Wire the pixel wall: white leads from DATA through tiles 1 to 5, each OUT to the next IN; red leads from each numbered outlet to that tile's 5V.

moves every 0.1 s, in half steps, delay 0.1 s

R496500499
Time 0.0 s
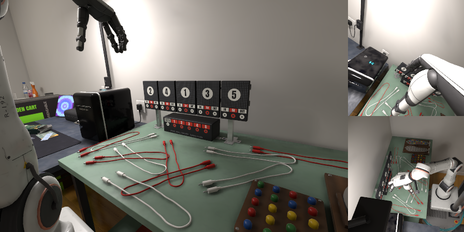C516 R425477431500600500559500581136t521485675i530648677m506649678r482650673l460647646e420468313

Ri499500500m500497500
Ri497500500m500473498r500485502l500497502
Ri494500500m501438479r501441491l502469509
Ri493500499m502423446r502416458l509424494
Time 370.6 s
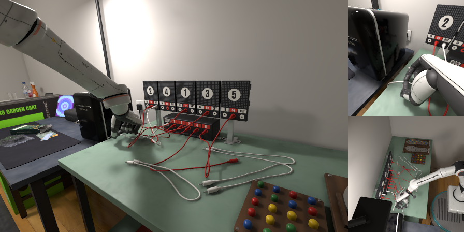C516 R426576434456588518537500593000t525556654i527575658m509562596r486558586l470558577e407467313

hold
hold
hold
Ri501499500
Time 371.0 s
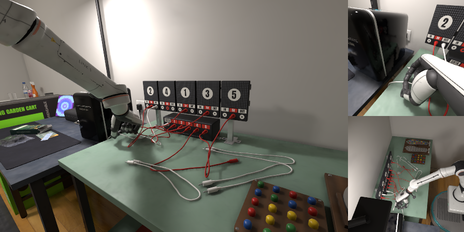C516 R426576434456588518538500593000t525556654i527575658m509562596r486558586l470558577e407467312

hold
hold
hold
hold
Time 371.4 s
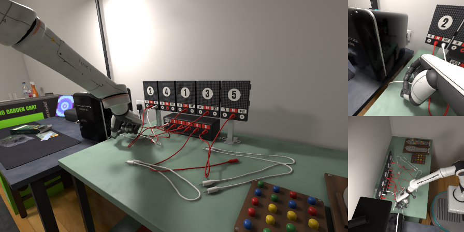C516 R426576434456588518538500593000t525556655i528576659m509562596r486558586l470558577e407467312

hold
hold
hold
hold
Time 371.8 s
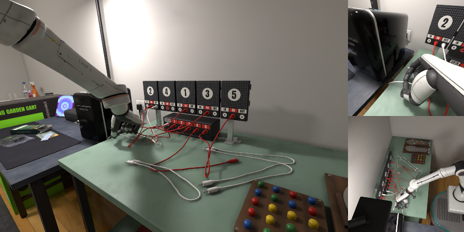C516 R426576434456588518538500593000t525556655i528576659m509562596r486558586l470558577e407467312

hold
hold
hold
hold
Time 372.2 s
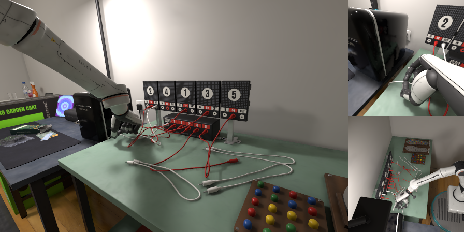C516 R426576434456588518538500593000t525556655i528576659m509562596r486558586l470558577e407467312

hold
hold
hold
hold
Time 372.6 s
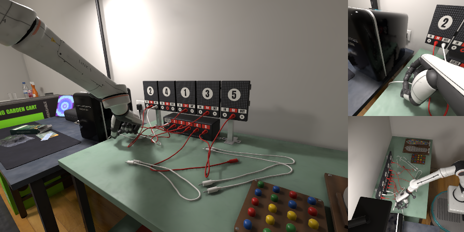C516 R426576434456588518538500593000t525556655i528576659m509562596r486558586l470558577e407467312

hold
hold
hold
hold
